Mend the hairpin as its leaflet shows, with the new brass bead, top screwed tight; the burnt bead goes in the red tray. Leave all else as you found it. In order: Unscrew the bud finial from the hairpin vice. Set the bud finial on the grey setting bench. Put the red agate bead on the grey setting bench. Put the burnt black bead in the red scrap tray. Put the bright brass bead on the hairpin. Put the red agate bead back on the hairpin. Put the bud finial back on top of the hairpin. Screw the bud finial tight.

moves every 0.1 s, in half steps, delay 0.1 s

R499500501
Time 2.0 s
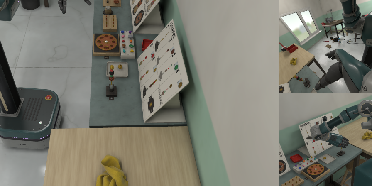C548 R445688545540560431412506454096t515488623i521606624m504606625r487607622l472604602e399621543

Rm500498500
Ri498500500m500481499r500489501l500498501
Ri496500500m500456485r500458494l502476507
Ri495500500m502446462r502437467l506446496
Rm502460457r503451448l507440468
Ri498500500m502484470l505463455
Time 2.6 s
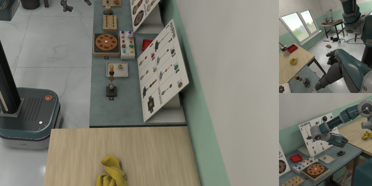C548 R445688545540560431412506454080t515488623i517606624m504560608r488561612l474575609e400621543

Rl501490466
Rm500499494l500500486
Rm500500496r500500498l500502495
Rm500500497r500501496l500501497
R500502497503496506500
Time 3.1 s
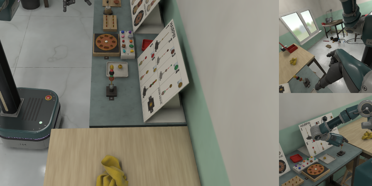C548 R445688545540560431412506454072t515488623i515605624m506544576r490540570l479538562e399621543

R506508489510488516500r500500498
R512514480516480526500r500500499
R515522472522472534500
R518528466526464542500e514510428
R519532462530456546500e513514418
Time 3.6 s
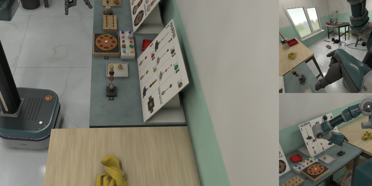C548 R447691542537573442418497443072t515488623i515606624m506544575r490540566l478539560e402622534

R516534462532452547500
R515536464533450546500
R511536465530448543500
R508536468529448539500
R503532472525452534500
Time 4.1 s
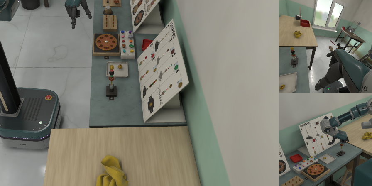C548 R451701534520596478451490413072t515488623i515606624m506544575r490540566l478539560e404627512

R500526475521458527500
R500520480517466520500
R499514487511476514500
R497506494507486507500
R497500500
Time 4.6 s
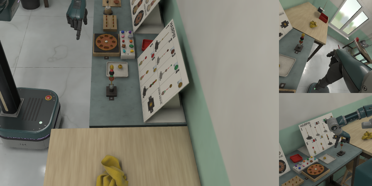C548 R451708528501600499484499401072t515488623i515606624m506544575r490540566l478539560e403633497

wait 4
R497498503
hold
hold
hold
R497500503 B503497500
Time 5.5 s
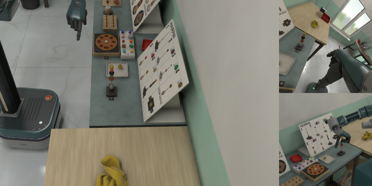C548 R451708528500600501486501401072t515488623i515606624m506544575r490540566l478539560e403634496

B511489500
R499500501 B521477500
B531466499
B539458499
B544454499
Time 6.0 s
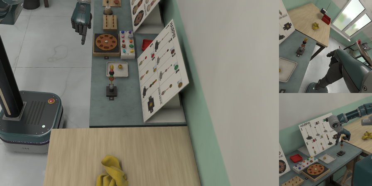C548 R459708518500600500486500401072t515488623i515606624m506544574r490540566l478539560e410634488

B546452499
B544453499
B541456499
B535463499
B527472499
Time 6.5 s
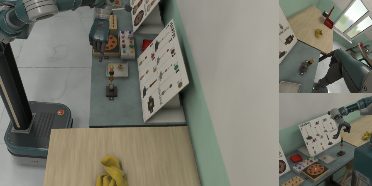C548 R480708493500600501486501401072t515488623i515606624m506544574r490540566l478539560e430634463

B517482500
hold
hold
hold
hold
